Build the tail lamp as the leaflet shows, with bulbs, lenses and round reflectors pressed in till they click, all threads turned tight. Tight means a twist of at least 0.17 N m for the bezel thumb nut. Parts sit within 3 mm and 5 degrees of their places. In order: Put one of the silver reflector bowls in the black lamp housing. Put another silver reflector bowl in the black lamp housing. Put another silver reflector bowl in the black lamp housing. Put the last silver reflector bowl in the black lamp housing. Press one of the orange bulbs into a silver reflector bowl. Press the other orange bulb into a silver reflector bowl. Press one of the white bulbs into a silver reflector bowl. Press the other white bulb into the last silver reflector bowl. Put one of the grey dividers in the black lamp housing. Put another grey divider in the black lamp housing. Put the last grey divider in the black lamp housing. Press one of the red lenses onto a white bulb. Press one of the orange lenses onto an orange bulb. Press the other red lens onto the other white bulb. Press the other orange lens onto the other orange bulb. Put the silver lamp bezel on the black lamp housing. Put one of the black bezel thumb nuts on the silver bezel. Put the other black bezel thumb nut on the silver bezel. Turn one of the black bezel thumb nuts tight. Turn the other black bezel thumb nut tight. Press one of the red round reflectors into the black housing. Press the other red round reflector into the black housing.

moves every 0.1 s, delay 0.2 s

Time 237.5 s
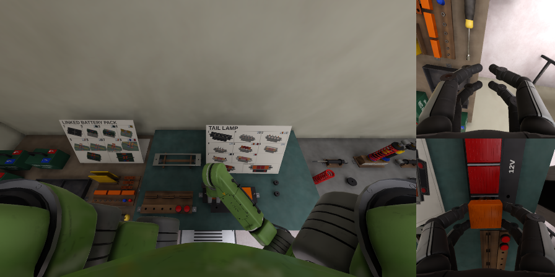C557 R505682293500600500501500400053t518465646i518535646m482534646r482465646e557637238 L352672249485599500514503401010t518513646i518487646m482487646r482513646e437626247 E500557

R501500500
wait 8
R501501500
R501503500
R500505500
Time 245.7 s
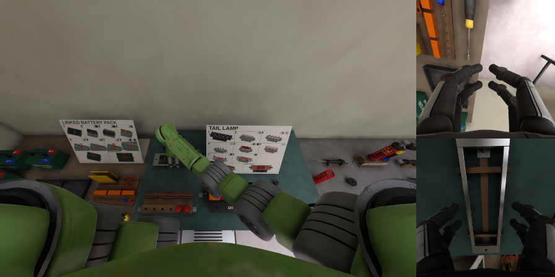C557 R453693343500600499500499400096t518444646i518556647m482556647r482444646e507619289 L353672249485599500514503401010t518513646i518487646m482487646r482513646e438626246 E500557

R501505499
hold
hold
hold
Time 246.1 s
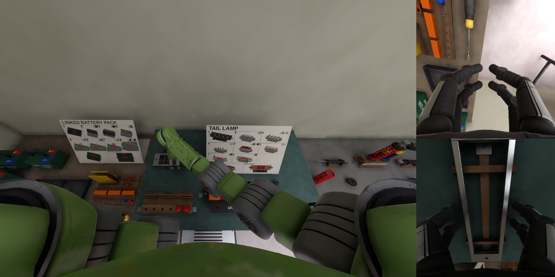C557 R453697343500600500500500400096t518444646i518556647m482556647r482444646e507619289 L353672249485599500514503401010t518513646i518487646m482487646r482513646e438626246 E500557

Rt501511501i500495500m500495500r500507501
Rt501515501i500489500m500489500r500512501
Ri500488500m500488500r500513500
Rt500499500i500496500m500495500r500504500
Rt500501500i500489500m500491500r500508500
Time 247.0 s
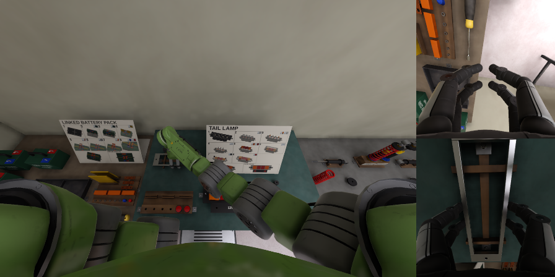C557 R453697343500600500500500400075t519454647i518545647m482545647r482454647e507619289 L353672249485599500514503401010t518513646i518487646m482487646r482513646e438626246 E500557

hold
R501499499
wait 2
R501493499
R501487499500501501500
R499482501501506501500
R497478504501513501500
R495476505501520502500
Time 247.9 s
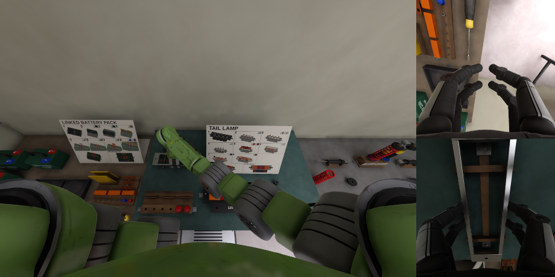C557 R453695343500600500500500400074t519455647i518545646m482544647r482455647e508620288 L353672249485599500514503401010t518513646i518487646m482487646r482513646e438626246 E500557

R497477505502524502500
R501481502501523502500
R505483499500520501500
R508487496499515500500
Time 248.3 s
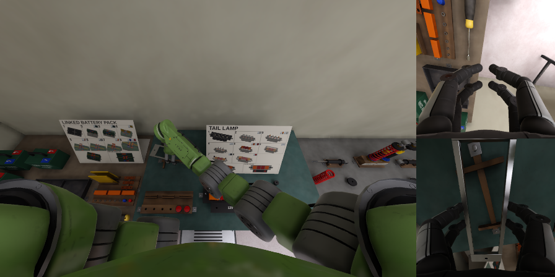C557 R451685345498600503473502404074t519455647i518545646m482544647r482455647e507619288 L353672249485599500514503401010t518513646i518487646m482487646r482513646e438626246 E500557

R508491495498510499500
R505496496498505499500
hold
R501499499
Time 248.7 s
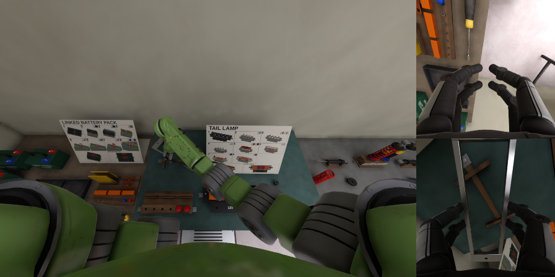C557 R454680344498600502451501413074t519455647i518545646m482544647r482455647e509620288 L353672249485599500514503401010t518513646i518487646m482487646r482513646e438626246 E500557

hold
hold
B494498500
B482495500
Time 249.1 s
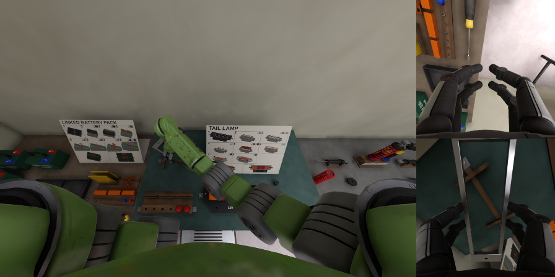C557 R454680344498600501449500414074t519455647i518545646m482544647r482455647e509620288 L353672249485599500514503401010t518513646i518487646m482487646r482513646e438626246 E500557

B470491501
R503496493501500500500 B459487501
R503496493 B450484501
B444482500
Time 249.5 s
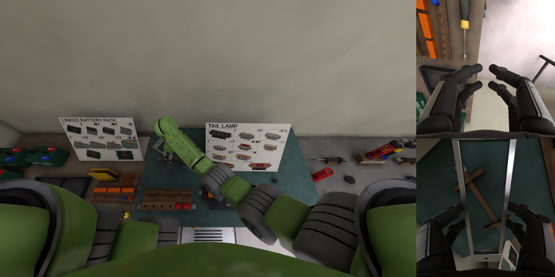C557 R454680342498600501450500414074t519455647i518545646m482544647r482455647e510620284 L353672247485599500514502401010t518513646i518487646m482487646r482513646e439626243 E500557

B441481501
R501500501 B441481501
B443482501
B448484500
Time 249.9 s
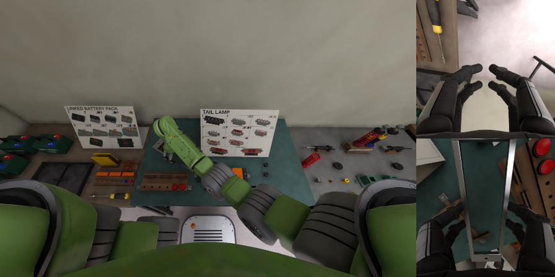C556 R454679344498600502450501414074t519455647i518545646m482544647r482455647e509620288 L353672249485599501514503401010t518513646i518487646m482487646r482513646e438626247 E500557

B456486501
B465489501
B476493500
B488496500
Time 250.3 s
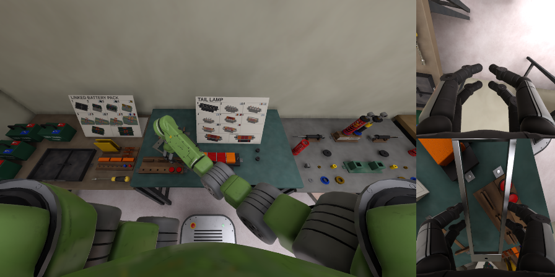C556 R454679345498600502450501414074t519455647i518545646m482544647r482455647e508620289 L352672250485599501514503401010t518513646i518487646m482487646r482513646e437626248 E500557

hold
hold
hold
hold
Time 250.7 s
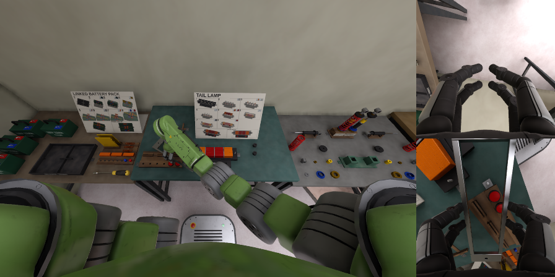C556 R454679345498600502450501414074t519455647i518545646m482544647r482455647e508620290 L352672250485599501514503401010t518513646i518487646m482487646r482513646e437626249 E500557

hold
hold
hold
hold
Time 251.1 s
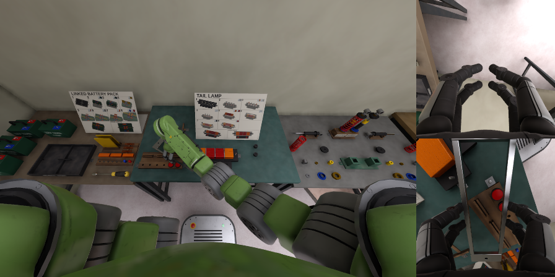C557 R454680344499600501449500414074t519455647i518545646m482544647r482455647e509620286 L353672248485599500514502401010t518513646i518487646m482487646r482513646e438626245 E500557

hold
R507499500500499500500
R516498499501497500500
R529497497501493501500
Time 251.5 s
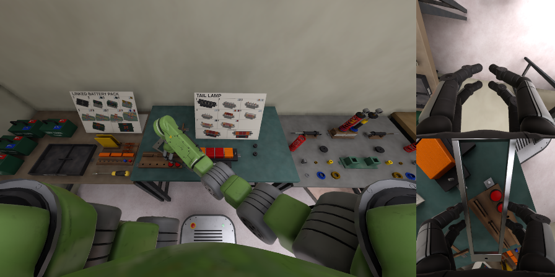C557 R454680344499600502450501414074t519455647i518545646m482544647r482455647e509620288 L352672249485599500514503401010t518513646i518487646m482487646r482513646e438626247 E500557

R540496498501490501500
R552498500501486500500
R560499503501483499500
R565501507500482498500
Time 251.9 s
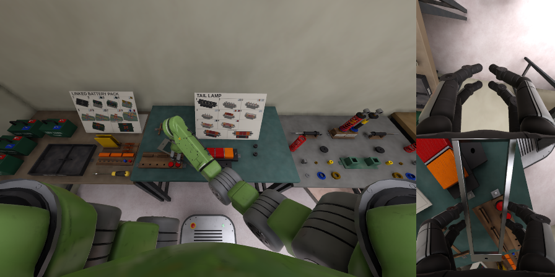C557 R465679344497600503458501409074t519455647i518545646m482544647r482455647e517626284 L353672249485599500514503401010t518513646i518487646m482487646r482513646e438626246 E500557

R564502510499482498500
R558503513499484498500
R549505513499487498500
R538509511499490498500
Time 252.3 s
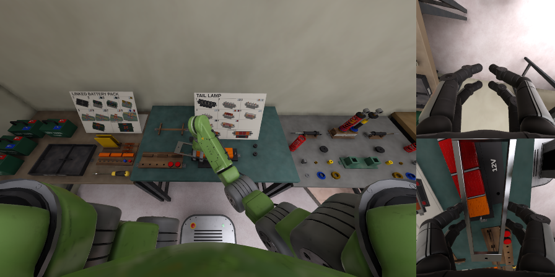C557 R492679347497600502483502401074t519455647i518545646m482544647r482455647e530630279 L352672249485599500514503401010t518513646i518487646m482487646r482513646e437626247 E500557

R527513508499493498500
R515513504
R506510501500499499500
R502505499
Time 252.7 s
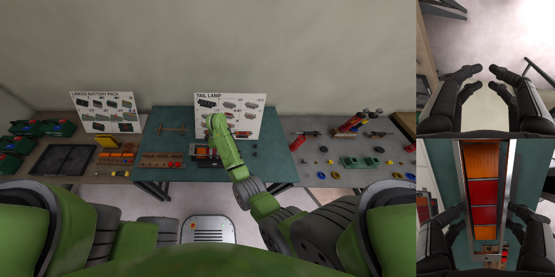C557 R508683352499600500499500400074t519455647i518545646m482544647r482455647e536631280 L352672249485599500514503401010t518513646i518487646m482487646r482513646e437626246 E500557

hold
hold
hold
hold
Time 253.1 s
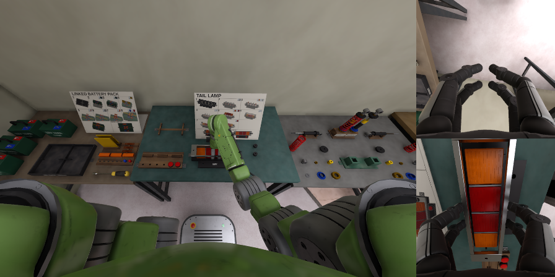C557 R510686352500600500500500400074t519455647i518545646m482544647r482455647e536631280 L352672249485599500514503401010t518513646i518487646m482487646r482513646e437626246 E500557

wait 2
R499501500
R498502500500500501500
R498502499
R500501499
hold
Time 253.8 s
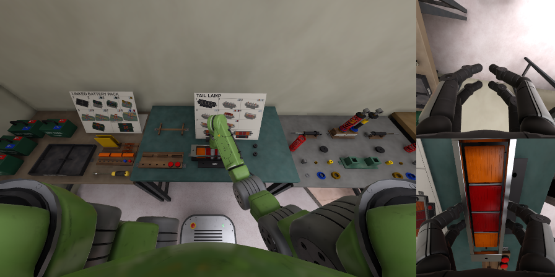C557 R509687353500600500500500400074t519455647i518545646m482544647r482455647e536631281 L352672249485599500514503401010t518513646i518487646m482487646r482513646e437626246 E500557

hold
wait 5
R501500499
R502502499499500500500
R503504499
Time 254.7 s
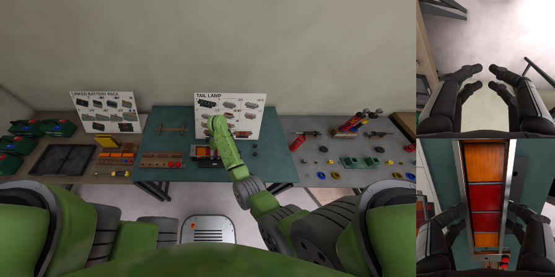C557 R509687353499600500500500400074t519455647i518545646m482544647r482455647e536632281 L352672249485599500514503401010t518513646i518487646m482487646r482513646e437626246 E500557

R502504499
R501504499
R501505499
R501505499
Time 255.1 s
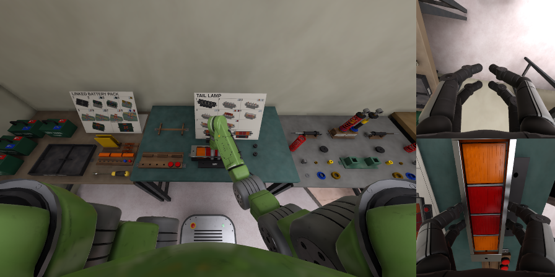C557 R509689353499600499500499400074t519455647i518545646m482544647r482455647e536632281 L352672249485599500514503401010t518513646i518487646m482487646r482513646e437626246 E500557

R501504499
R500504499
R500505499
R501505499
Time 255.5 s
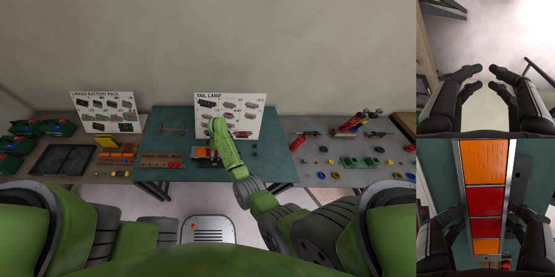C557 R509691353500600499500499400074t519455647i518545646m482544647r482455647e536632281 L352672249485599500514503401010t518513646i518487646m482487646r482513646e437626246 E500557

R501505499
R501505499
R501504499
R501504499
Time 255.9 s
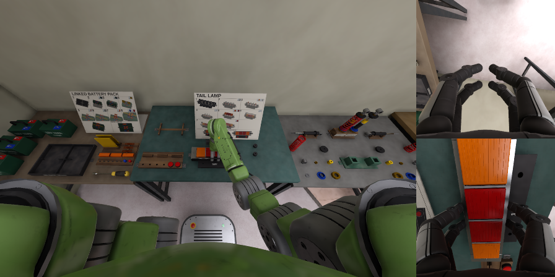C557 R509694353500600499500499400074t519455647i518545646m482544647r482455647e536633281 L352672249485599500514503401010t518513646i518487646m482487646r482513646e437626246 E500557

R501505499
R501504499
hold
hold
